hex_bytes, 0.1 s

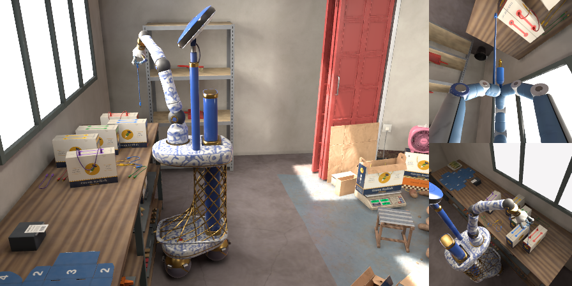R -573 464 2800, -38 80 46, -93 -31 -22, 1, tips 0 -9 133, 7 5 134, -7 4 134. Base. Camera 1039, 0 36 93, 100 1 0

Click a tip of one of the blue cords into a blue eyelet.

800800800800800800FFC8008008008008008008008008008008FC800
